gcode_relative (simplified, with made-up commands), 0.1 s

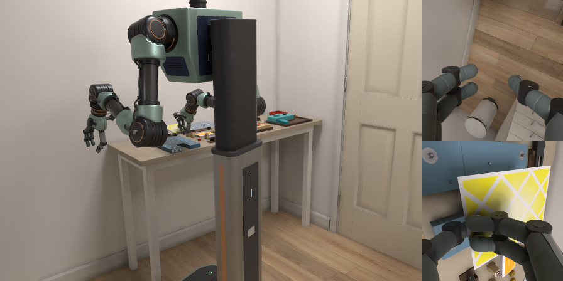R 440 -276 107, 62 -17 -77, 74 -20 64, 0, tips 0 -22 139, 12 -15 124, -12 -15 124. L 398 273 152, 37 -1 -93, -93 0 -37, 34, tips 0 26 146, 12 -25 147, -12 -25 147. Base. Camera -884 1097 539, 61 -75 -26, -78 -63 -3

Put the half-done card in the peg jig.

T1 G91 G1 X0.6 Y-0.8 Z-0.5
T2 G91 G1 X0.4 Y-0.6 Z0.0 A0.0 B0.0 C0.0 S34.1
M100 (base) 0.4 -0.7 0.0
